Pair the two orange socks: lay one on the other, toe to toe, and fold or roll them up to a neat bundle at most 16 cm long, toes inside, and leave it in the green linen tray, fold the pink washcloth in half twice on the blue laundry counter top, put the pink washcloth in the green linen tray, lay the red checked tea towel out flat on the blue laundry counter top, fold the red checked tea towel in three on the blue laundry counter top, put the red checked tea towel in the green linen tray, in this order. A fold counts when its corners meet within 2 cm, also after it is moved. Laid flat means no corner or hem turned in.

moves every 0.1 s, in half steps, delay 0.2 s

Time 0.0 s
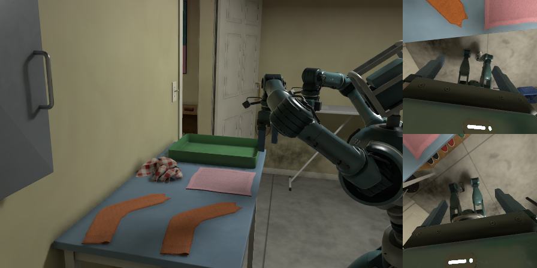C514 R611577587500600500555500584110e669536633 L563581537501600500554500584110e560539463

hold
R500496500 L500496500
R500484500e500484500 L500484500e500484500
R500470500e500468500 L500470500e500468500
R500458500e500460500 L500458500e500460500
R500450500e499458498 L500450500e501458502
R500452500e499458498 L500452500e501458502
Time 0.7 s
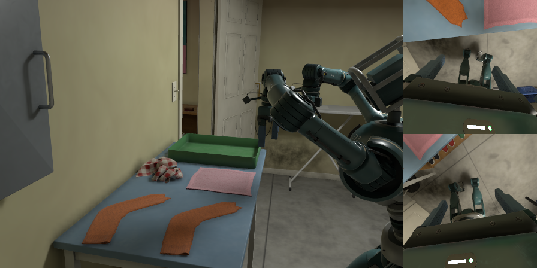C514 R611572587500600500555500584110e670532633 L563576537501600500554500584110e560535463

R500460500e500460500 L500460500e500460500
R500460500e500460500 L500460500e500460500
R500462500e500460500 L500462500e500460500
R500462500e500460500 L500462500e500460500
R500460500e500460500 L500460500e500460500
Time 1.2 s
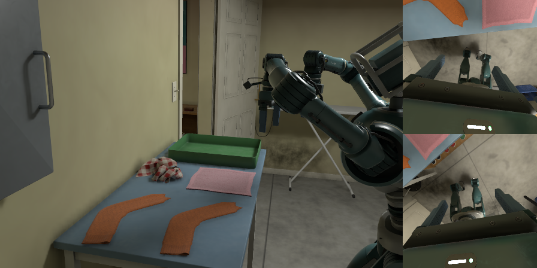C514 R611560588500600500555500584110e669521632 L563563537501600500554500584110e560524464

R500460500e500460500 L500460500e500460500
R500466500e501462502 L500464500e499462498
R500476500e500466504 L500476500e496466497
hold
L500500500
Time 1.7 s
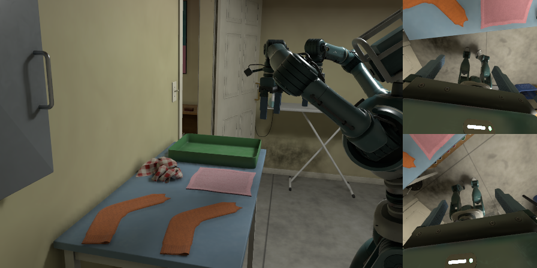C514 R611549587500600500555500584110e669510632 L563553537500600500554500584110e560513464

hold
hold
hold
hold
B501502502
B504506505
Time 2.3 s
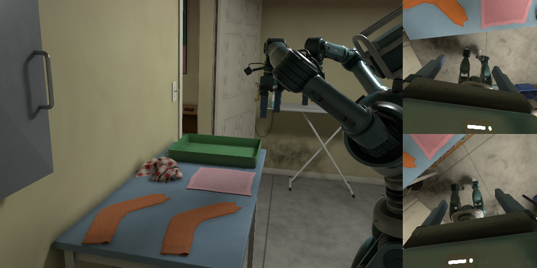C514 R611549587500600500555500584110e669508633 L563553537501600500554500584110e560511463

B507511508
B509516511
B511520514
B514524517
B516527520
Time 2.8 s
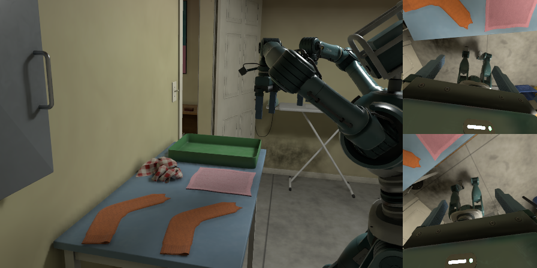C514 R603549583500600500552500585110e662508631 L557553531500600500552500586110e557510459

B517530522
B518533524
B519535525
B520536526
B521537527
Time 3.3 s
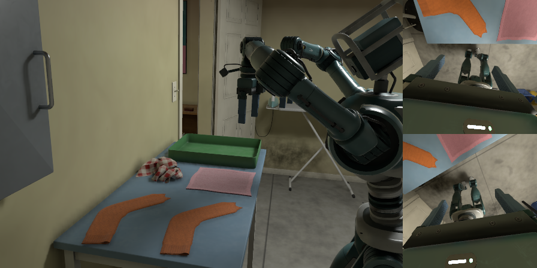C514 R582549569500600500545500589110e637508621 L539553513500600500544500590110e546510441

B521537527
B520536526
B520535526
B519534525
B518533524
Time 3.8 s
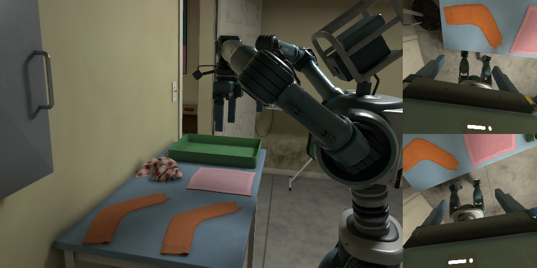C514 R556549548500600500535500594110e606508606 L520553489501600500535500594110e534510418

B517530522
B515527519
B513523517
B511519514
B509515511
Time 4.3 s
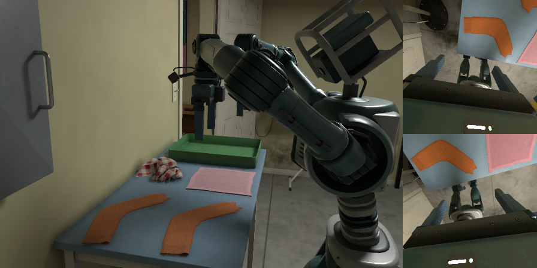C514 R537549529500600500527500596110e581508591 L506553467501600500527500596110e526510397

B506511508
B504506505
hold
hold
hold
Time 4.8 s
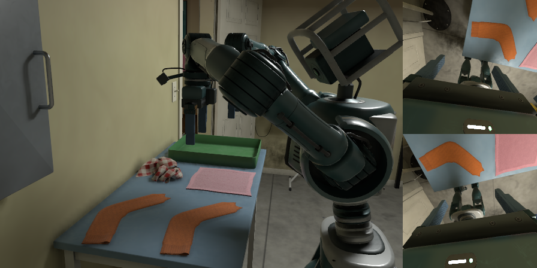C514 R530549521500600500524500597110e570508584 L501553458501600500523500597110e523510388

hold
hold
R500500500
hold
hold
R486518507500504500496 L484516504501498502495
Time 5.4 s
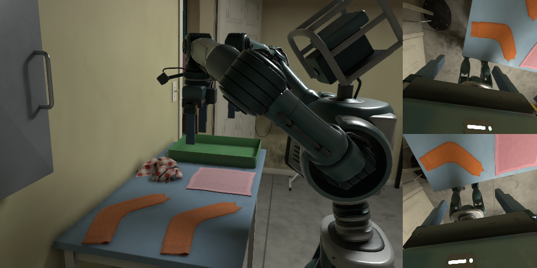C514 R530549522500600500524500597110e571508584 L501553459501600500524500597110e523510388

R472536515498510501488 L465534507502496504487
R456552523498516501500 L447552512502496504500
R447564528499518503490 L439562516505494504487
R442572528499520503500e484526508 L434566516505492506500
R441574529497522504491 L431568516505492509490
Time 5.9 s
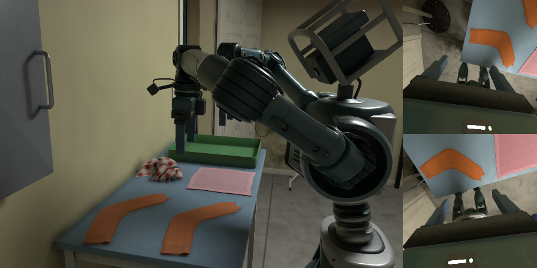C514 R523558526499600499533501594094e568511585 L493561461498600501521499598093e520514389

R440574531497522504500 L430570516505494509500e476526519
R440574531497520504492 L430570516505494506491e478526523
R439574530497520504500 L430570516505492506500
R439572530499522503491 L429570515504492507490
R439572530499522503500 L429570515504492507500
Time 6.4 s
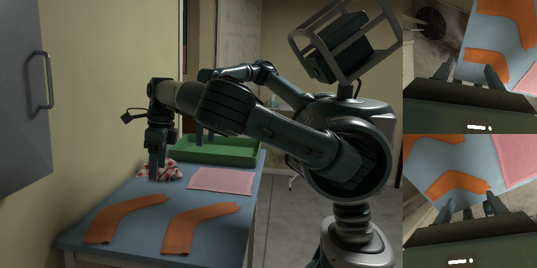C514 R506579534497600497551504586074e563520587 L474581465492600506514495599070e513522394

R441574531496520502492 L431570516506492508490
R441574531496520502500e473534492 L432570517506494508500
R439574530497520504491e471534488 L430570516505494506491
R439574530497522504500e470538486 L430570516505492506500
R440574531497522504493 L430570516505492506491
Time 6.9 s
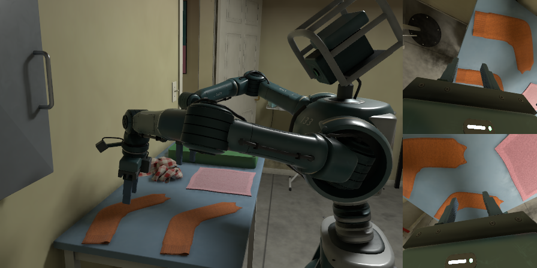C514 R490599542495600496567506574053e555531586 L454600469486599509508492599047e506533402

R441570529497520504500 L432568517505492506500
R446566526496518502495 L438562515505494506496
R457552520496516502500 L450550512505496506500
R467538515499512503500 L463536510505496504500
R484518508 L480518506
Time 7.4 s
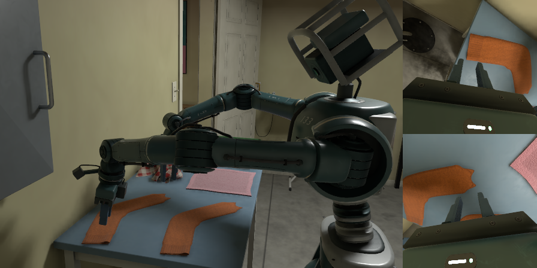C514 R474619551493600494580509559037e546543581 L436619473480597513501487599030e501547416

R496504502
R500498500
hold
R498502501 L497502499
R498520505500498500500 L492520502
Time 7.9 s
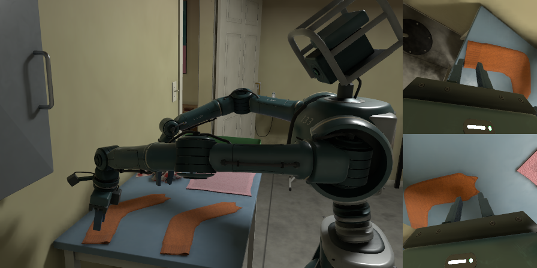C514 R471623552491599495582510556037e544547578 L432623474478597514500486599030e501552420

R497542511499496498500 L487540505500502500500
R494558514497496499500 L484558504
R495564512498496501500 L486566503500502500500
R498558505 L492558502
R498544501 L498544501
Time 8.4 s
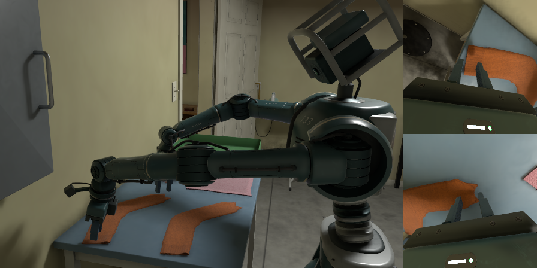C514 R470633555492599493581510558037e543552577 L429633475479597514501486599030e501558425

R500536500 L497534499
hold
hold
R500522500 L498522501
R500510500 L498510501
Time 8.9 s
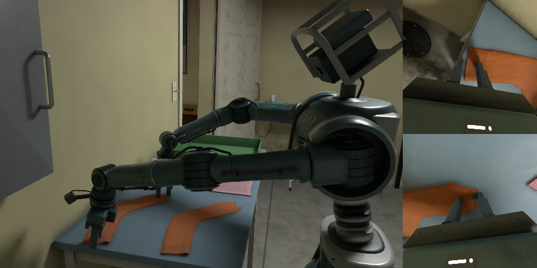C514 R470636555491599494580510559036e542556576 L429636475478596514502486599030e502564431

R500508500 L497508499
hold
hold
R496508497500500500490 L499508503501502502492
R494508497500500500490 L498508505501502502485
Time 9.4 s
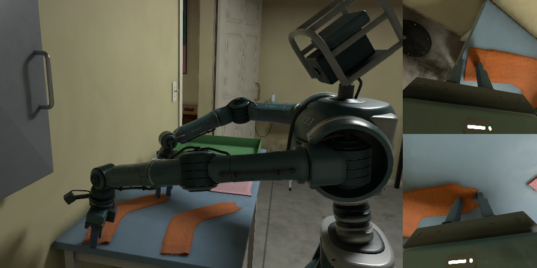C514 R470636555492599494580510559037e542556576 L429636475479597513502487599030e502563430

R486508491498500501490 L498508513
R486508491496500502490 L498506514502500499493
R486508491497500504490 L500508513
R487508489499498503491 L499506512502500499495
R487508489498498501492 L499506512
